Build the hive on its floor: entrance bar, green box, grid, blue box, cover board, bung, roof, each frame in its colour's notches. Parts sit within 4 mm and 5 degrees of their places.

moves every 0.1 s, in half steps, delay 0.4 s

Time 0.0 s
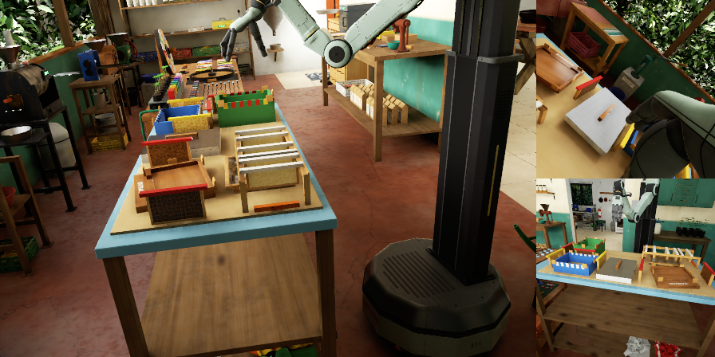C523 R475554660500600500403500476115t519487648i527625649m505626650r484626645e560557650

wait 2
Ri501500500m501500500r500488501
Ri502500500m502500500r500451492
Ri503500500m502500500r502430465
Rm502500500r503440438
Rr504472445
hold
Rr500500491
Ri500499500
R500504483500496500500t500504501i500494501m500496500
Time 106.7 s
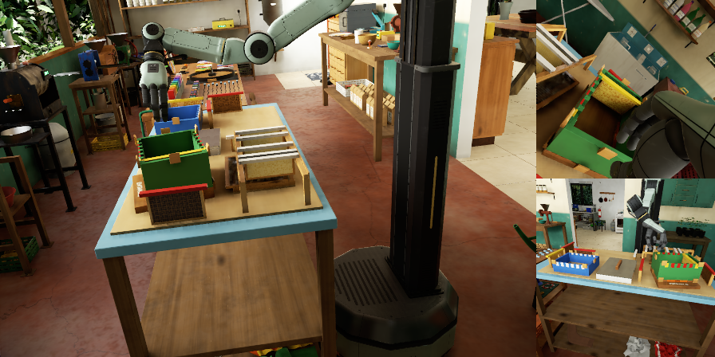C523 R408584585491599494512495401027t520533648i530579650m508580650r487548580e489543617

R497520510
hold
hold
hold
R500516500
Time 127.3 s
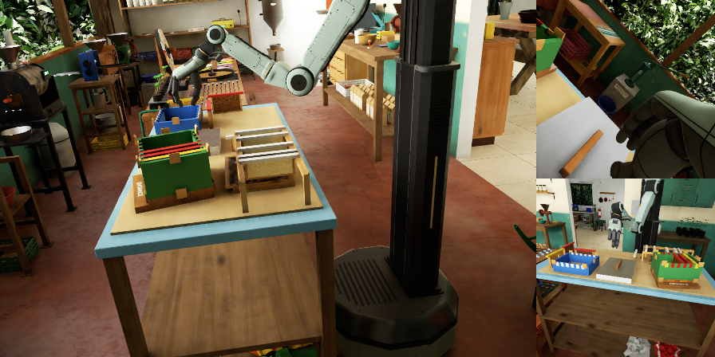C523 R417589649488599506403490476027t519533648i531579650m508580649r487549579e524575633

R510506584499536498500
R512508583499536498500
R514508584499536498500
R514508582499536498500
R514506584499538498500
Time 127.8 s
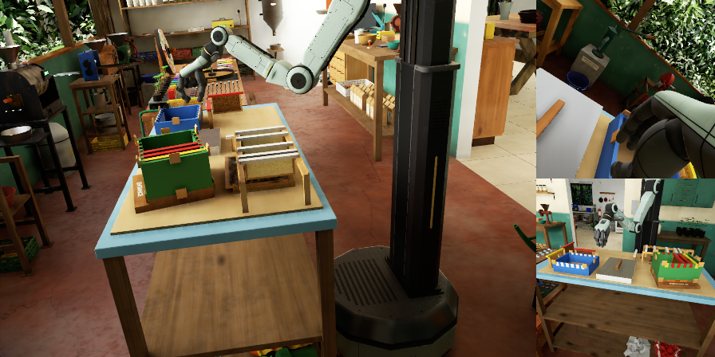C523 R419591670492599507401492508027t519533648i531579650m508580649r487549579e525575638

R516508584499538498500
R518508583500536500500
R518508583498536501500
R518508583497538499500
R520508582499538498500
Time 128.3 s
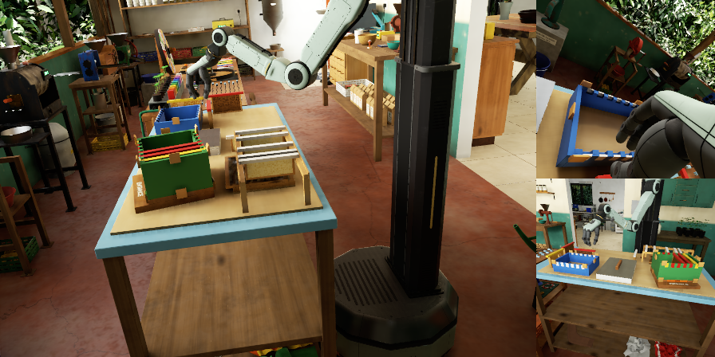C523 R423593695497600506411494545027t519533648i531579650m508580649r487549579e523572645

R520506582500536500500
R522506581498536501500
R524508581498536501500
R525508583500536500500
R524506581500536500500
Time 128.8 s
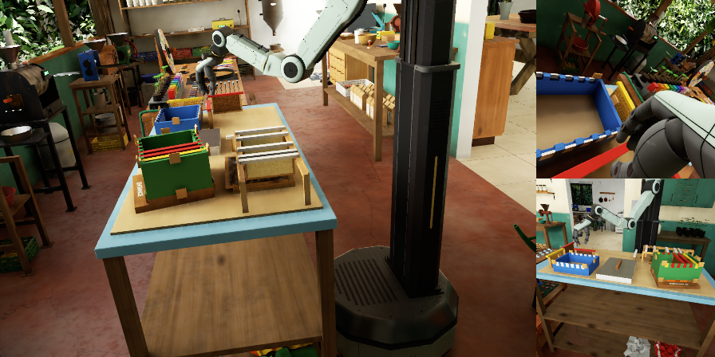C523 R429596718500600504432497574027t519533648i531579650m508580649r487549579e521567652

R525506578498538501500
R526508576498536501500
R525506572501532502500
R518504555501526502500
R513502536500518500500
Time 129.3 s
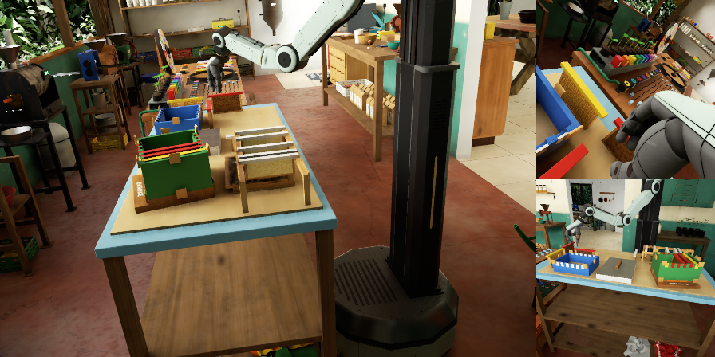C523 R435598741501600502461498592027t519533648i531579650m508580649r487549579e517559662

R506502517500508500500
hold
hold
hold
hold
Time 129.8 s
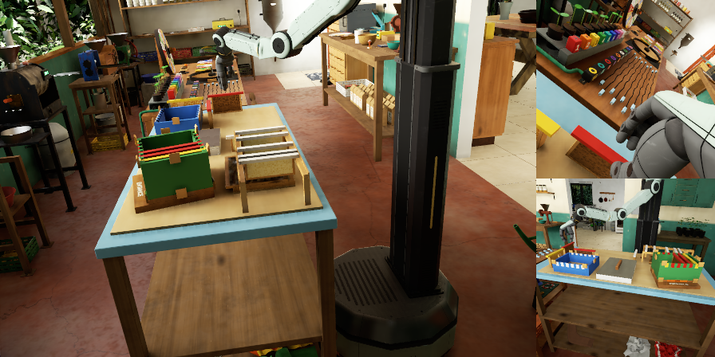C523 R441600758500600500488500599027t519533648i531579650m508580649r487549579e513548671

hold
R499516498
R499532498
R500538500
R500532500
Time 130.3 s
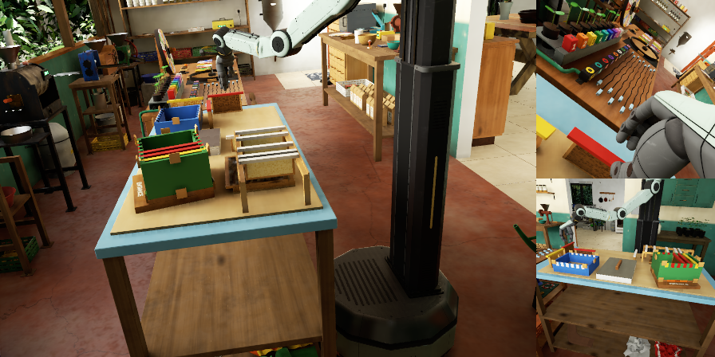C523 R441600759500600500489500599027t519533648i531579650m508580649r487549579e513547672

R500518500
hold
hold
Rt500501501i500497500m500499501
Rt500504501i500494500m500496501
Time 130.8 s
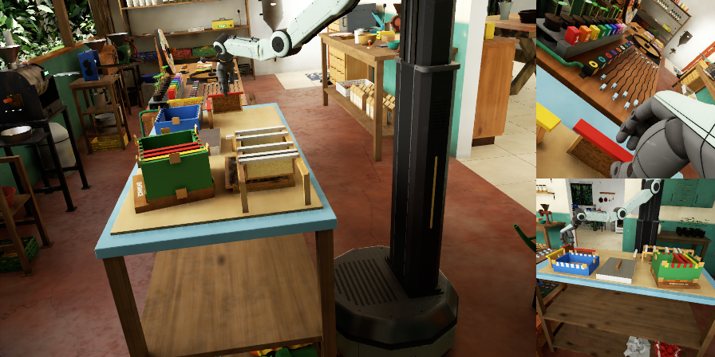C523 R441607759500600500488500599027t519533648i531579650m508580649r487549579e513547672

Ri500494499
Rt500506500i500493500m500494500
Rt500506500i500494500m500494500
Rt500506499i500498500m500494499
Rt500501499i499500499m500494499
Rt500506498i499496499m500498499
